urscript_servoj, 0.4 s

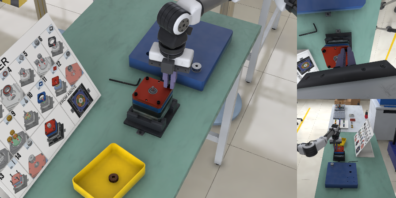R joints 28 101 -84 105 102 -92 -31, 679 210 117, 0 1 -100, -95 -32 -1, 7. Torso joints 614. Camera 203 979 1024, 39 -55 -73, -81 -59 1
servoj([0.4912, 1.7632, -1.4692, 1.8318, 1.7804, -1.6109, -0.5458])
rq_move(238)
set_torso([0.614])

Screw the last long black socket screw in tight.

servoj([0.5011, 1.8321, -1.5198, 1.8355, 1.8357, -1.5406, 0.3433])
rq_move(254)
set_torso([0.615])
